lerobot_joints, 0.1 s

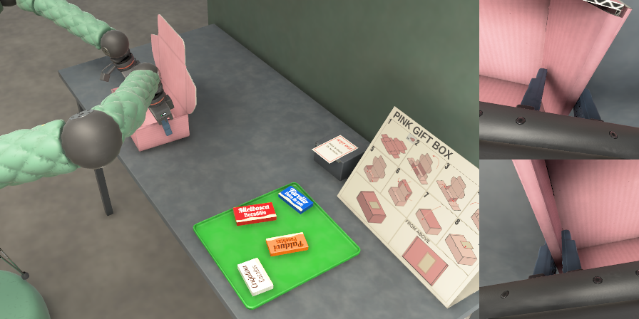R joints 113 31 -119 104 -86 66 -111, 807 -80 53, 20 -1 -98, -1 100 -1, 9. L joints 101 44 -103 109 82 -73 67, 801 158 49, 27 -5 -96, 0 100 -5, 34. Torso joints 503. Base. Camera 438 -1348 1077, 33 67 -66, 90 -45 -1
{"right_j1.pos": 112.9, "right_j2.pos": 31.0, "right_j3.pos": -118.5, "right_j4.pos": 103.5, "right_j5.pos": -86.3, "right_j6.pos": 65.9, "right_j7.pos": -111.3, "right_grip.pos": 8, "left_j1.pos": 100.9, "left_j2.pos": 44.1, "left_j3.pos": -103.4, "left_j4.pos": 108.7, "left_j5.pos": 81.5, "left_j6.pos": -72.7, "left_j7.pos": 67.0, "left_grip.pos": 31, "t1.pos": 502.7, "forward.pos": 0.0, "left.pos": 0.0, "turn_left.pos": 0.0}

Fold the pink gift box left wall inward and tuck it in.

{"right_j1.pos": 112.8, "right_j2.pos": 31.4, "right_j3.pos": -118.3, "right_j4.pos": 103.8, "right_j5.pos": -86.4, "right_j6.pos": 65.4, "right_j7.pos": -111.3, "right_grip.pos": 0, "left_j1.pos": 102.7, "left_j2.pos": 42.1, "left_j3.pos": -107.3, "left_j4.pos": 110.3, "left_j5.pos": 73.9, "left_j6.pos": -76.1, "left_j7.pos": 73.2, "left_grip.pos": 28, "t1.pos": 503.3, "forward.pos": 0.0, "left.pos": 0.0, "turn_left.pos": 0.0}
